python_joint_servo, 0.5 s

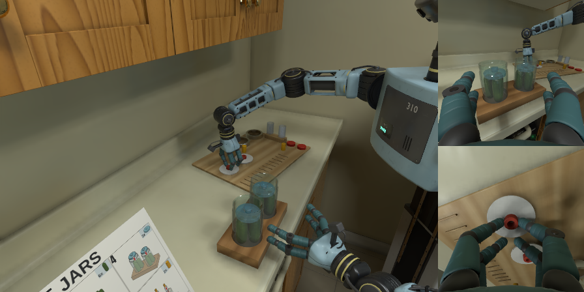R joints 85 43 -105 67 -87 80 -96, 536 -329 39, -13 -7 -99, 50 -87 0, 20, tips 18 -18 131, 19 19 131, -19 13 129, -19 -14 129. L joints -5 73 -39 121 22 27 114, 406 128 137, 53 -85 0, -85 -53 0, 112, tips 19 66 131, 19 -66 131, -19 -66 131, -19 66 131. Torso joints 807. Base. Camera 576 637 622, 1 -89 -46, -100 0 -3
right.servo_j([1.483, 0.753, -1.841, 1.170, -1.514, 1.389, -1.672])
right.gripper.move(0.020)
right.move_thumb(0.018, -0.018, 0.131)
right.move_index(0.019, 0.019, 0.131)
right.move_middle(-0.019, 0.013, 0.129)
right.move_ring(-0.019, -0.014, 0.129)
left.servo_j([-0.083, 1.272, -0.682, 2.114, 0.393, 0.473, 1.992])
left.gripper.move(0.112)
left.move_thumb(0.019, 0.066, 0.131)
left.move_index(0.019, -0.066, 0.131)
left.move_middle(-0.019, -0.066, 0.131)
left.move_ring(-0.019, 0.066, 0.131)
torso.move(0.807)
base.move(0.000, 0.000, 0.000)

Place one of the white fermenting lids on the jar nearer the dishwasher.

right.servo_j([1.528, 0.773, -1.830, 1.217, -1.509, 1.436, -1.650])
right.gripper.move(0.005)
right.move_thumb(0.018, -0.013, 0.130)
right.move_index(0.019, 0.012, 0.129)
right.move_middle(-0.019, 0.010, 0.130)
right.move_ring(-0.019, -0.011, 0.129)
left.servo_j([-0.085, 1.273, -0.681, 2.115, 0.394, 0.474, 1.990])
